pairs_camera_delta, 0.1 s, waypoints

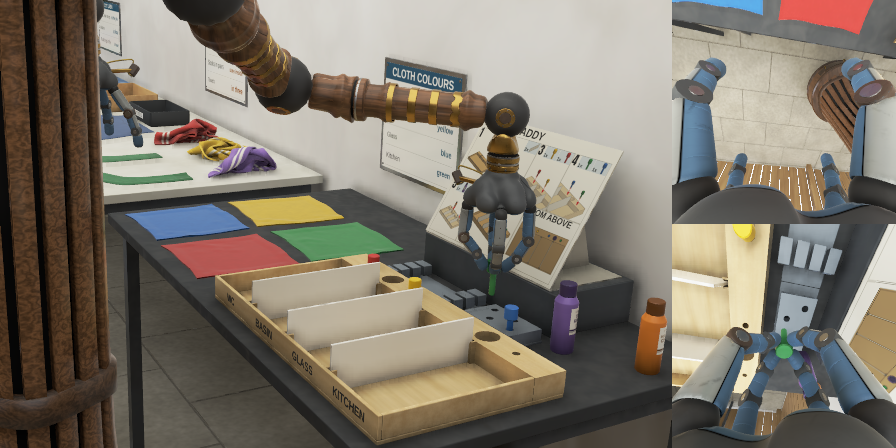R 301 72 1722, -3 96 29, 99 6 -9, 20, tips 0 -19 178, 20 0 179, -1 20 179, -20 0 178. L -545 -193 2011, -3 96 28, 99 7 -13, 195, tips 0 110 179, 110 0 179, 0 -110 179, -110 0 179. Base. Camera 1521, 3 -96 -29

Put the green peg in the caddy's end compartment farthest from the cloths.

R: position x=+0 y=+5 z=-51 rotation rx=-0.1 ry=+0.0 rz=+0.1 grip=-14 thumb thumb_x=+0 thumb_y=+15 thumb_z=-8 index index_x=-22 index_y=+0 index_z=-13 middle middle_x=+0 middle_y=-22 middle_z=-13 ring ring_x=+21 ring_y=+1 ring_z=-12 | L: position x=+0 y=+0 z=+0 rotation rx=+0.2 ry=+0.1 rz=-0.2 | base forward=+0 left=+0 turn_left=+0.0
